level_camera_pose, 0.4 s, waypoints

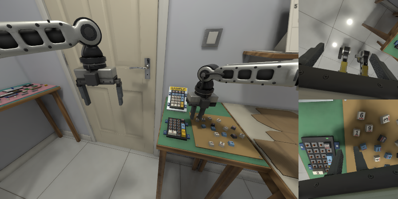R 224 302 378, 0 100 0, 100 0 -4, 26. L -165 182 316, 0 100 0, 100 0 0, 110. Base. Camera 355, 0 48 88, 100 0 0
R556576345500600500600500496026 L459546329500600500600500500110 B500500500

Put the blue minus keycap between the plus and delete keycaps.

R566579341500600500599500511026
